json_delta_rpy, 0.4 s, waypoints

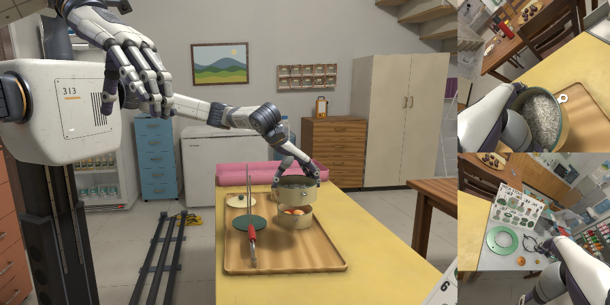R 537 -232 476, 0 0 -100, 100 0 0, 96, tips 15 -12 123, 21 106 124, 4 106 125, -13 107 122, -28 104 102. L 648 269 204, -8 -6 -100, -83 -55 10, 96, tips 16 15 121, 21 -116 116, 3 -117 119, -13 -114 117, -27 -107 101. Base. Camera 844 -547 503, -44 87 -23, 90 44 -4

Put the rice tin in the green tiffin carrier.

{"right": {"position": {"x": -1.1, "y": -0.3, "z": 0.2}, "rotation": {"roll": -0.1, "pitch": -0.1, "yaw": 0.0}}, "left": {"position": {"x": -75.9, "y": 31.3, "z": 70.1}, "rotation": {"roll": 0.1, "pitch": 0.6, "yaw": -1.7}, "thumb": {"thumb_x": -4.0, "thumb_y": -45.0, "thumb_z": 1.0}, "index": {"index_x": -1.0, "index_y": 22.6, "index_z": 6.6}, "middle": {"middle_x": 2.0, "middle_y": 19.0, "middle_z": 3.0}, "ring": {"ring_x": 1.1, "ring_y": 10.4, "ring_z": 3.1}, "little": {"little_x": -0.8, "little_y": -2.7, "little_z": -2.5}}}
